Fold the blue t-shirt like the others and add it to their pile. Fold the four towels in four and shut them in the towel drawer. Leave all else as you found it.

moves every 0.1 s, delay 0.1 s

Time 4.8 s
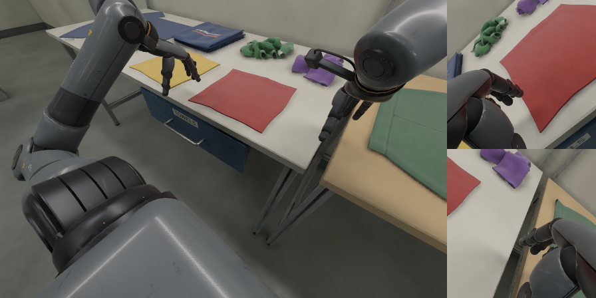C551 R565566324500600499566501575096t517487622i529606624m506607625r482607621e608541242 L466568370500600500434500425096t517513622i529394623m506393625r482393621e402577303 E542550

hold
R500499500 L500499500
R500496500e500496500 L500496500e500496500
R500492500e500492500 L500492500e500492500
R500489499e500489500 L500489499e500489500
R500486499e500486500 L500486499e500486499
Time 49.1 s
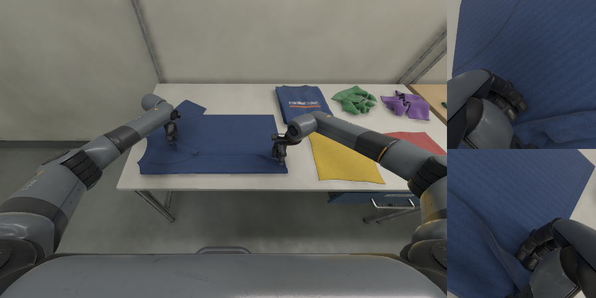C556 R564664349500589454500546589046t517515623i526578624m506577624r485577621e609575282 L438663376500588453500453412046t517485623i526422624m506423625r485424621e413587293 E500555

R500498503501500500500 L500499503502500500500t500499500i500501501
R500498503502500500500t500501500i500499500 L500499503502500500500
R500499503 L499499503i500501500
R500499502501500500500 L500498503502500500500
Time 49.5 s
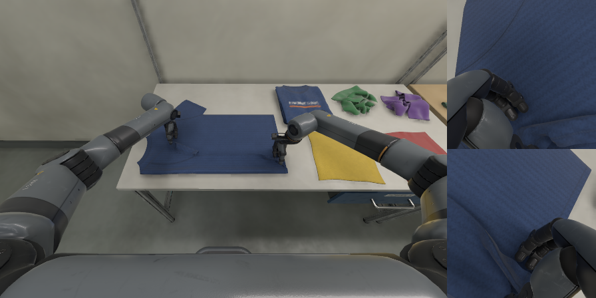C556 R564663351500590455500545590044t517516624i526577625m506577624r485577621e609575282 L438662378500589455500455411045t517484623i526423625m506423625r485423621e413587293 E500555

R500499503501500500500 L500499503
R500498503502500500500 L500499502501500500500
R499499502 L500499502501500500500
R500499501 L500499502
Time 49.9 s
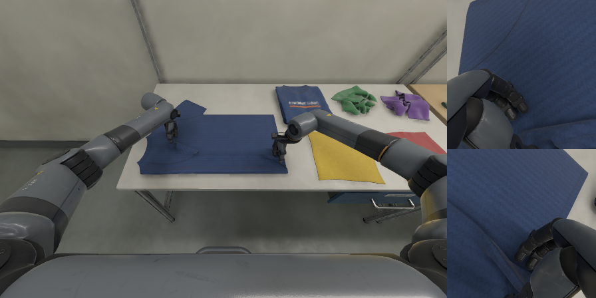C556 R564663352500590457500543590044t517517624i526577625m506577624r485577621e609575282 L438662379500590457500457410044t517484623i526423625m506423625r485423621e413587293 E500555

hold
hold
hold
R500498498503500500500 L500498496503500500500
R500496496506500500500 L500497493506500500500
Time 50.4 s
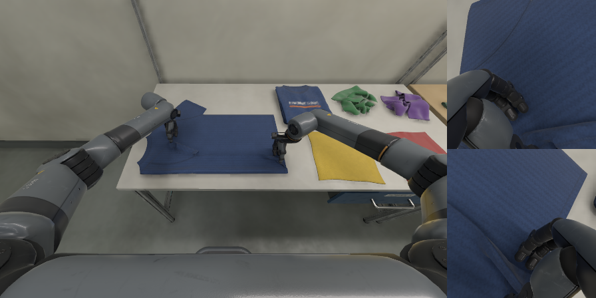C556 R564663352500591458500542591044t517517624i526577625m506577624r485577621e610574281 L438662379500591458501458409044t517484623i526423625m506423625r485423621e412587292 E500555

R501494493509500500500 L500496490508500500500
R501494492511500500500 L501494487511500500500e474503478
R502494491513500500500 L501495486513500500500
R502495491514500500500 L501497485514501499500
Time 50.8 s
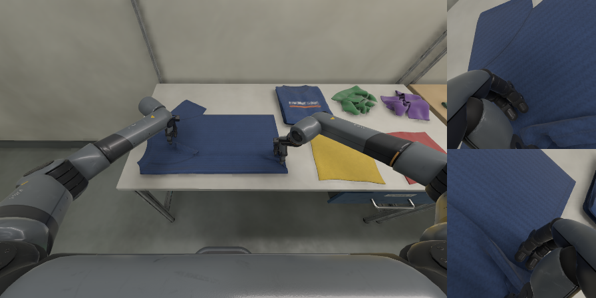C556 R564660350500596471500529596044t517517624i526577625m506577624r485577621e615571275 L438659375500596472501472404044t517484623i526423625m506423625r485423621e401588282 E500555

R501496492514500500500 L501498486514501499500
R501497493514500500500 L501498488514500500500
R502498494515500500500 L502500490514500500500
R502500495515500500500 L502502491514500500500
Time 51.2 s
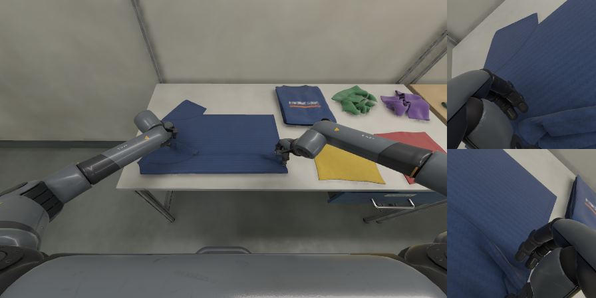C556 R565659347500600493499507600044t517517624i526577625m506577624r485577621e620568268 L438658371500600493501493400044t517484623i526423625m506423625r485423621e395592270 E500555

R501504496515500500500 L502504492515501500500
R498506497514499500500e502516481 L501506493515501499500
R488505498511497501500e495539469 L501507495511500499500
R497504499508500500500e487559448 L501506497508500500500
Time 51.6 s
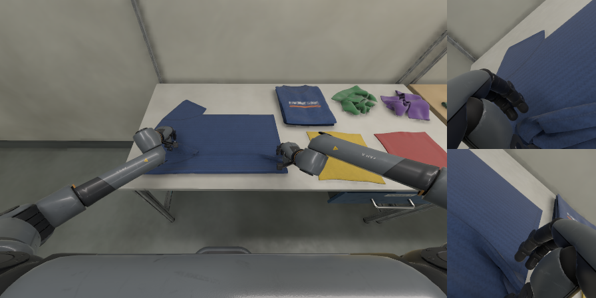C556 R564660346499599514498486599044t517517624i526577625m506577624r485577621e621577258 L439660368500599515500515401044t517484623i526423625m506423625r485423621e394597260 E500555

R501504500507501500500e470573436 L501506498507500500500
R506504499507501500500e450576431 L502504498506500500500
R516507495507503498500e440562436 L501504497507500500500
R516509493509503498500e447540451 L500505497510500500500
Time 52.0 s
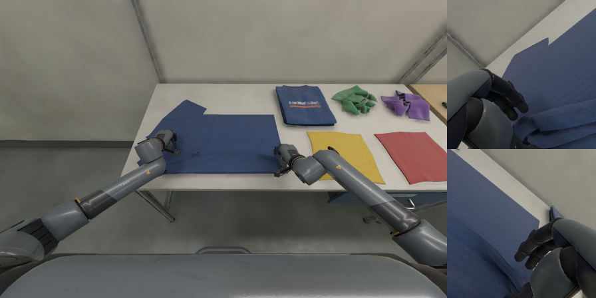C556 R563661347498597525498475597044t517517624i526577625m506577624r485577621e602606231 L439661368500597525500525403044t517484623i526423625m506423625r485423621e396602255 E500555

R507507497509501499500e462523470 L500504499509501500500
R501504502 L501503503505501500500
R499502507502500500500 L500501509
R499501510 L500501514
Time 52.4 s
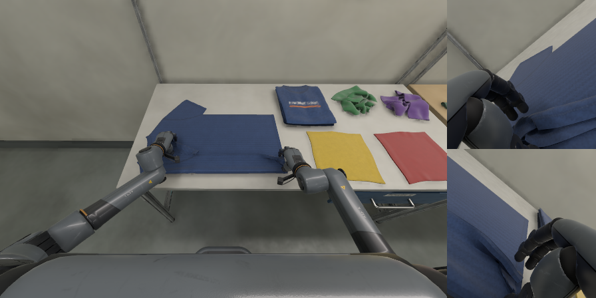C555 R566663347500594534499466594044t517517624i526577625m506577624r485577621e593612225 L439662369500594535500535406044t517484623i526423625m506423625r485423621e400606252 E500555

R499501512 L500500517
R499500513e504499515 L500500519500499500500
R500500515e506498518 L500499522
R500500517 L500499524
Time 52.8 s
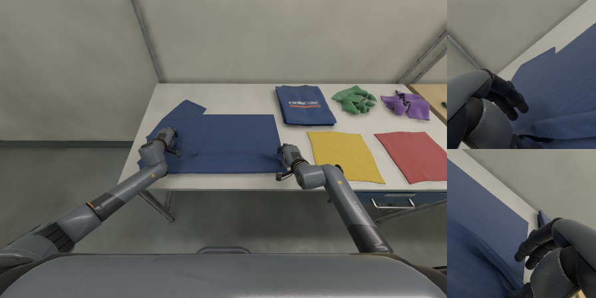C556 R566663352500594535499465594044t517516624i526577625m506577624r485577621e595612230 L439663376500594534501534406044t517484623i526423625m506423625r485423621e403606259 E500555

R500500518 L500499525
R499499519 L500499525
R499499520e504497522 L500499525e509495522
R499500519e506495523 L500499524
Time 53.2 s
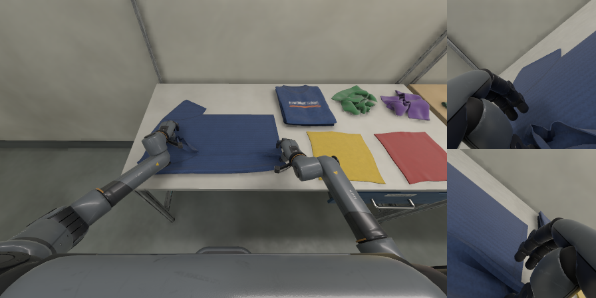C556 R566664360500594534499466594044t517516624i526577625m506577624r485577621e595612239 L439663387500594534500534406044t517484623i526423625m506423625r485423621e407604268 E500555

R501500519 L500499523
R500500518 L500499521
R499499517 L500499518
R498498515499500500500e505494520 L499498515499500500500
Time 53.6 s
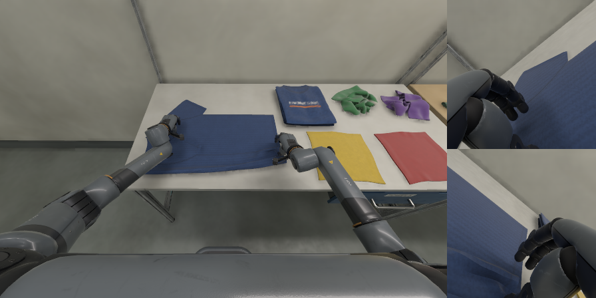C556 R566664368500594534499466594044t517516624i526577625m506577624r485577621e595610247 L439663397500594534500534406044t517484623i526423625m506423625r485423621e412602276 E500555

R498496514497500500500e510488523 L499496512497500500500
R499492515496500500500e511485525 L498493512496499500500
R498489515495500500500e511483525 L499489511496500500500
R498486514495500500500e511482525 L498487509495500500500
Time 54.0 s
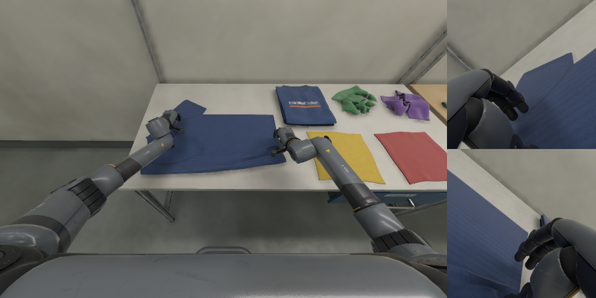C556 R565661375500595530500470595044t517516624i526577625m506577624r485577621e600604258 L439661402500595530501530405044t517484623i526423625m506423625r485423621e413597283 E500555

R498484513495500500500e510481524 L499485508495500500500
R497484512496499500500e509480523 L499485507496500500500
R497486510497499500500e507482519 L500487506496500500500
R499489508497500500500e505486514 L499490504
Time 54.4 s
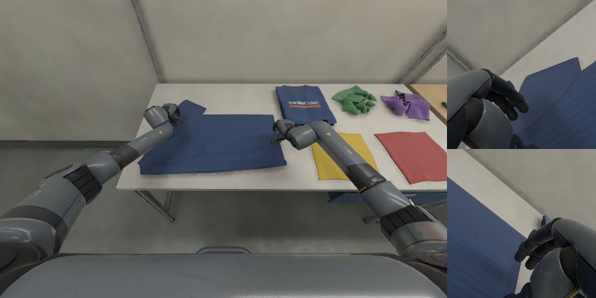C556 R564655380500597523499477597044t517516624i526577625m506577624r485577621e604596268 L439655405500597523500523403044t517484623i526423625m506423625r485423621e412591288 E500555

R500493505e503491509 L499493502498500500500
hold
R499499500
hold
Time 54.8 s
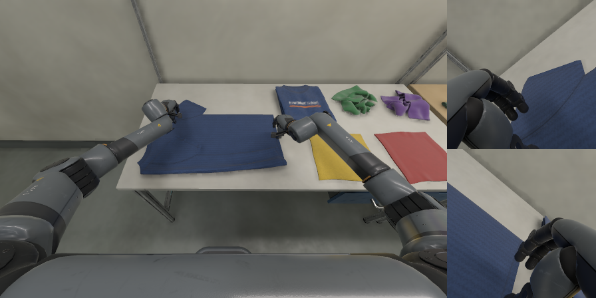C556 R564653382500598521499479598044t517516624i526577625m506577624r485577621e604594270 L439653406500598521500521402044t517484623i526423625m506423625r485423621e411590289 E500555

hold
R500499494
R501499487501500500500
R501498481502500500500
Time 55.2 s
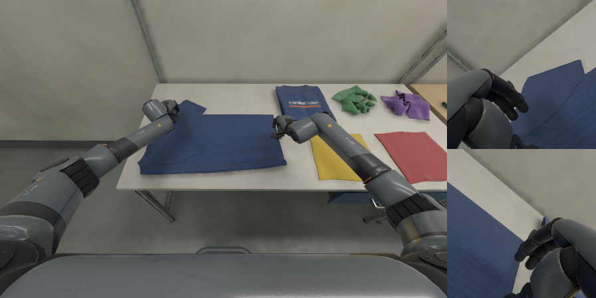C556 R564653379500598522499478598044t517516624i526577625m506577624r485577621e606594267 L439653406500598521500521402044t517484623i526423625m506423625r485423621e411590289 E500555

R501499476503500501500
R501499472504500501500
R501499471504500500500
R502500471504501500500
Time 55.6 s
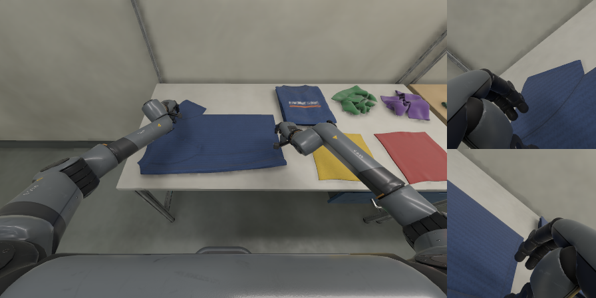C556 R564652368500596527499473596044t517516624i526577625m506577624r485577621e611594257 L439653406500598521500521402044t517484623i526423625m506423625r485423621e411590289 E500555

R502501472504501500500e504506468
R501504474503500500500e491519463
R501507477503500500500e474534456
R502509482e468533461
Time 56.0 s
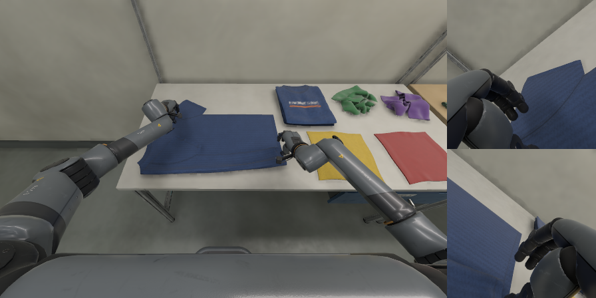C556 R565653357499595532500468595044t517516624i526577625m506577624r485577621e607602240 L439653406500598521500521402044t517484623i526423625m506423625r485423621e411590289 E500555

R503509488502500499500e474523472
R502506494e485511486 L500500501
hold
hold
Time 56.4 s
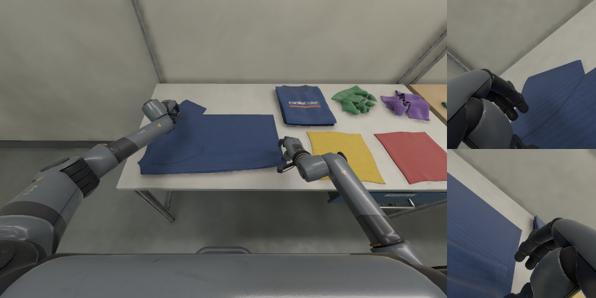C556 R566656354500594534499466594044t517516624i526577625m506577624r485577621e600608232 L439653406500598521500521402044t517484623i526423625m506423625r485423621e411590289 E500555

hold
R498501503
R496501506
R495503509e488509506
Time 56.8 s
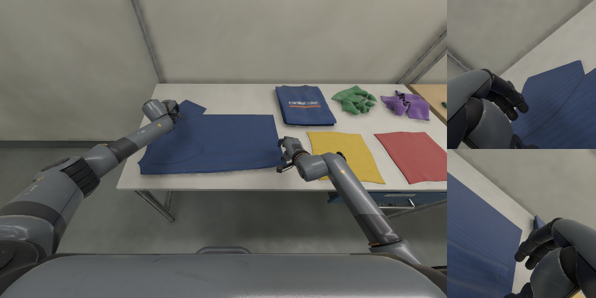C556 R565656355500594534500466594044t517516624i526577625m506577624r485577621e599609234 L439653406500598521500521402044t517484623i526423625m506423625r485423621e411590289 E500555

R495506510e481513505
R496508508e481512504
R497509505500501500500e483510502
R498513502e485508499
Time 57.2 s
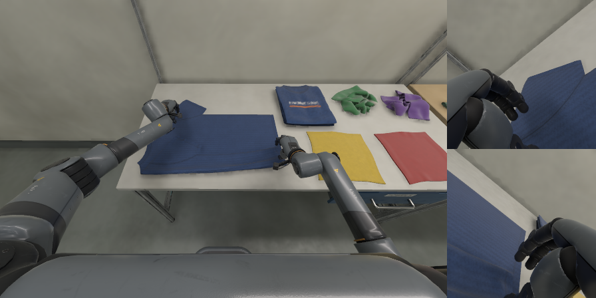C556 R563659359500594534500466594044t517516624i526577625m506577624r485577621e592614235 L439653406500598521500521402044t517484623i526423625m506423625r485423621e411590289 E500555

R499515499e489506497
R501511495e494504494
R501504492e497501491
R501501486e499499487
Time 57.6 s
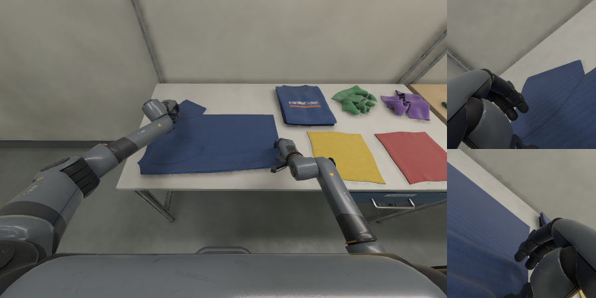C556 R563664357500594534500466594044t517517624i526577625m506577624r485577621e588615233 L439653406500598521500521402044t517484623i526423625m506423625r485423621e411590289 E500555

R501500482e500498483
R502500480e500498481
R501500483e501498483
R500500488499500500500e504497491
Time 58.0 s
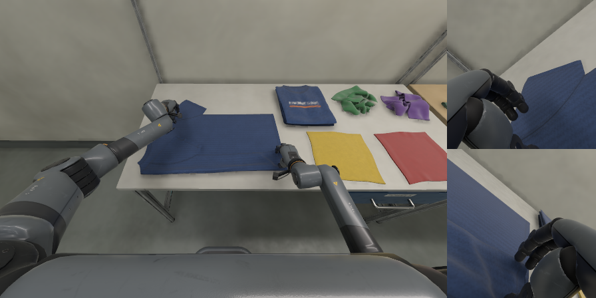C556 R563664349500594534500466594044t517517624i526577625m506577624r485577621e588615225 L439653406500598521500521402044t517484623i526423625m506423625r485423621e411590289 E500555

R500498494497500500500
R500494498495500500500
R500489501494500500500e514494510
R500485501494500500500e520490514
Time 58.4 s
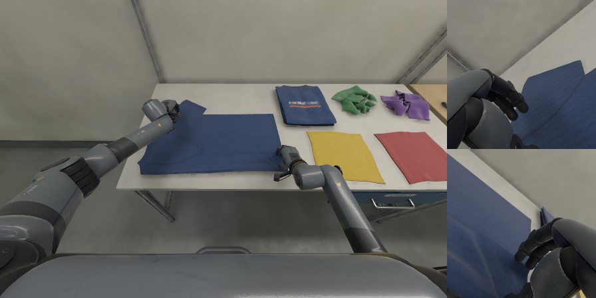C556 R564661348500596528500472596044t517517624i526577625m506577624r485577621e592613226 L439653406500598521500521402044t517484623i526423625m506423625r485423621e411590289 E500555

R500484501494500500500e521489514
R500487501495500501500e517490513
R500490501496499501500e513492510
R500495500e507495505
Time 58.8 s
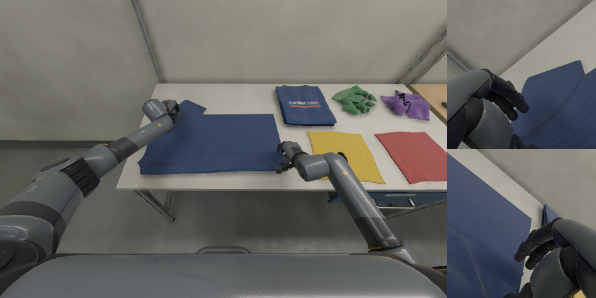C556 R564656347499598521500479598044t517517624i526577625m506577624r485577621e599609232 L439653406500598521500521402044t517484623i526423625m506423625r485423621e411590289 E500555

Re502498502
hold
hold
B501500500
B508500500
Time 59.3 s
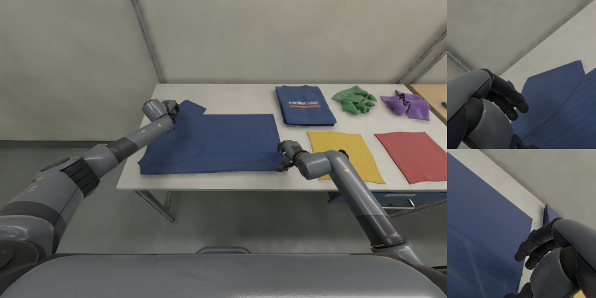C556 R564655348499598520500480598044t517517624i526577625m506577624r485577621e600608232 L439653406500598521500521402044t517484623i526423625m506423625r485423621e411590289 E500555

B521500499
B535500499
B546500500
B553500500
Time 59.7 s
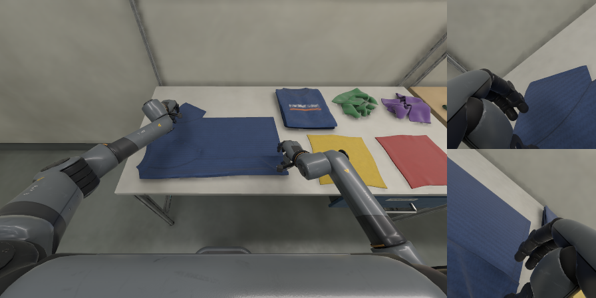C555 R564655348499598521500479598044t517517624i526577625m506577624r485577621e600608236 L439652407500598521500521402044t517484623i526423625m506423625r485423621e411590293 E500555

B557500500
B556500500
B550500500
B541500500
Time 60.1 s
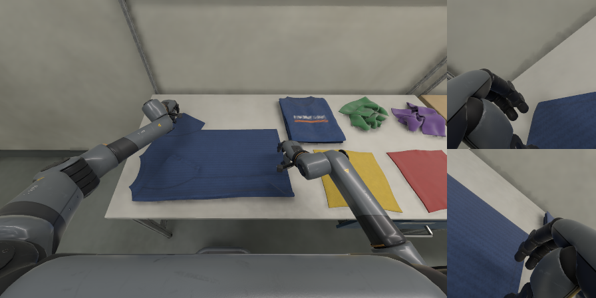C556 R564656347499598520500480598044t517517624i526577625m506577624r485577621e600608234 L439653406500598521500521402044t517484623i526423625m506423625r485423621e411590291 E500555

R500498498 B528500500
B514500500
hold
hold
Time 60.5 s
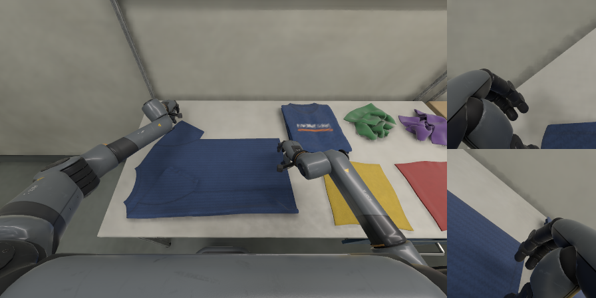C556 R564656347499598520500480598044t517517624i526577625m506577624r485577621e600608231 L439653406500598520500520402044t517484623i526423625m506423625r485423621e411589288 E500555

hold
hold
L500502502
hold
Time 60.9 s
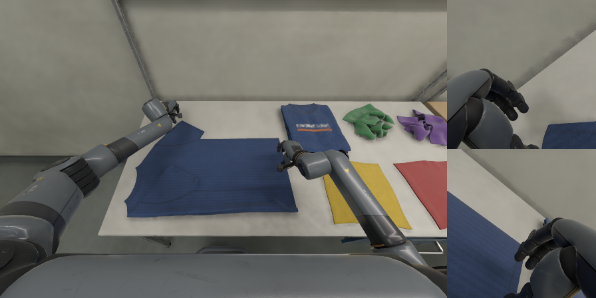C556 R564655348499598520500480598044t517517624i526577625m506577624r485577621e600608232 L439653406500598521500521402044t517484623i526423625m506423625r485423621e411590289 E500555

hold
hold
hold
R497500501500501503500
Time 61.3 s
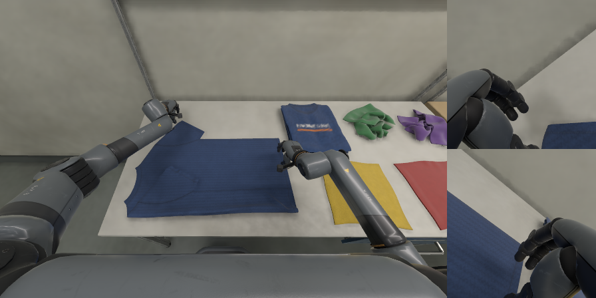C556 R564655348499598521500479598044t517517624i526577625m506577624r485577621e600608232 L439652407500598521500521402044t517484623i526423625m506423625r485423621e411590289 E500555

R492499502500502506500e500500501
R488497502501503510500e501499503
R484495503501504514500e501500503
R480494503501505517500e500500504
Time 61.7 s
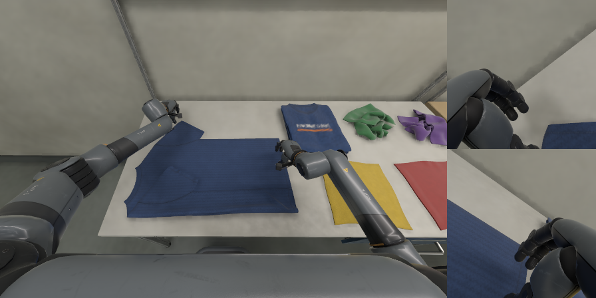C556 R559654348489597521506479598044t517517624i526577625m506577624r485577621e600608233 L439653406500598521500521402044t517484623i526423625m506423625r485423621e411590289 E500555

R476492504500506521500e500500505
R473490505499507525500e501500506
R471487506499509529500e501500507
R470484506498510532500e501499507
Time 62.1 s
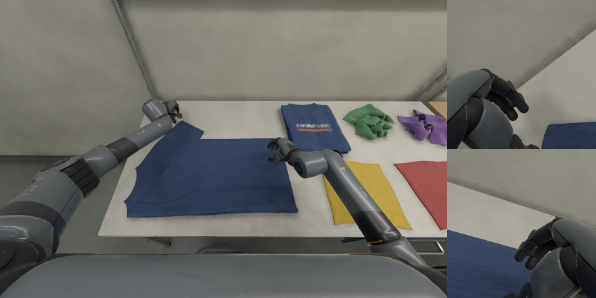C556 R547650350459588523522485596044t517517624i526577625m506577624r485577621e600608235 L439653406500598521500521402044t517484623i526423625m506423625r485423621e411590289 E500555

R471481507496511535500e500499507
R472478508494513538500e500499508
R474476509492514541500e501499509
R478474510490515544500e501499509
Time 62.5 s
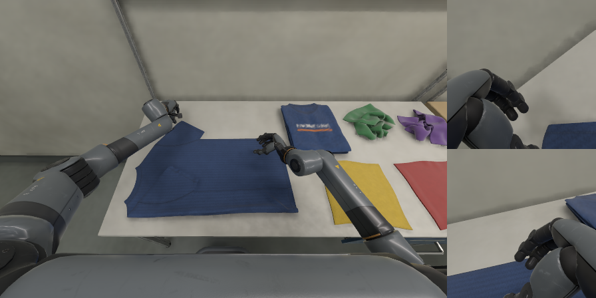C556 R533641354423558528541511590044t517517624i526577625m506577624r485577621e600608239 L439653406500598521500521402044t517484623i526423625m506423625r485423621e411590289 E500555

R483473511488515546500e501499509
R488474513486516547500e501499510
R494474515484517550500e501499511
R500475517482517552500e501498511
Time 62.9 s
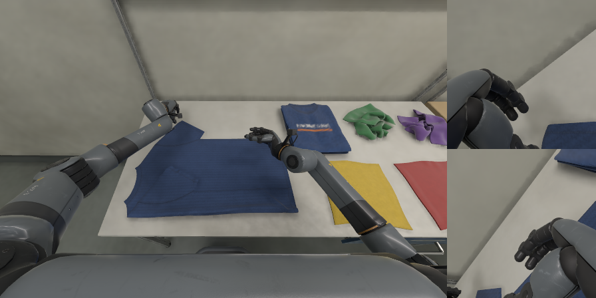C556 R526627360410504543537558573044t517517624i526577625m506577624r485577621e600608244 L439653406500598521500521402044t517484623i526423625m506423625r485423621e411590289 E500555

R506475520480518554500e501497512
R512475523479518557500e501496514
R518475525478518559500e502495515
R524478526478518558500e504494516
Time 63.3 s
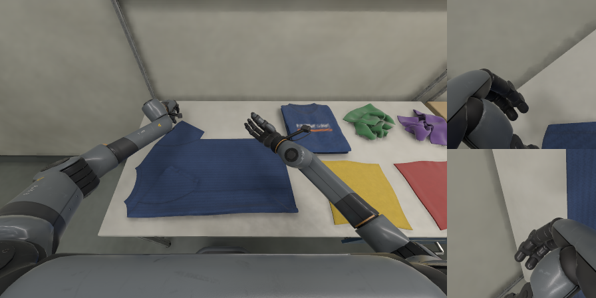C556 R531615370444458572488589543044t517517624i526577625m506577624r485577621e601606250 L439653406500598521500521402044t517484623i526423625m506423625r485423621e411590289 E500555

R526483526478517558500e504493516
R528492525478517556500e504492516
R528499522478518554500e504491516
R527508519477518553500e504491515
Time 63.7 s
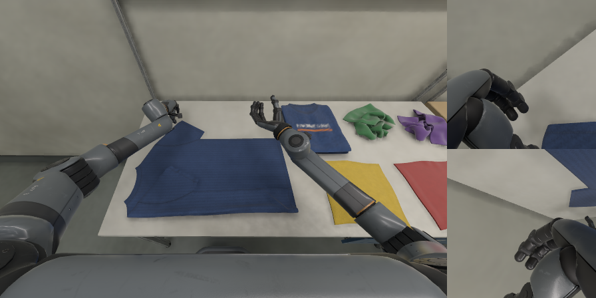C556 R545609382505465593428563528044t517517624i526577625m506577624r485577621e603603257 L439653406500598521500521402044t517484623i526423625m506423625r485423621e411590289 E500555

R525515516477519551500e504491515
R522520513477520548500e504490515
R518524509477520546500e504490514
R515527505478520543500e503490513
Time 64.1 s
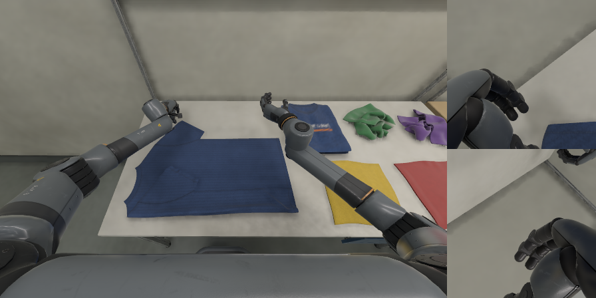C556 R557618389541517589409510540044t517517624i526577625m506577624r485577621e604599263 L439653406500598521500521402044t517484623i526423625m506423625r485423621e411590289 E500555

R512529501478521540500e503490512
R510528498479522537500e503490512
R507527495480522534500e503490511
R504526493481522531500e502491510
